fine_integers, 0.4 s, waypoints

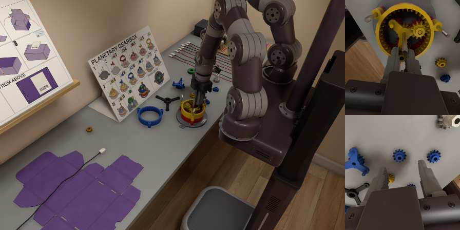R 410 -239 84, -1 0 -100, -75 -66 1, 56. L 320 -40 95, 0 0 -100, 87 -50 0, 15. Base. Camera -106 932 948, 37 -64 -67, -83 -55 7
40976,-23887,8440,28537,-13001,-91,5625,32045,-4025,9502,27190,15700,-56,1516,0,0,0

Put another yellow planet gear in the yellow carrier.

40993,-23912,8424,28528,-12996,-86,5625,32013,-3952,8139,26868,16306,72,825,-5,-13,0
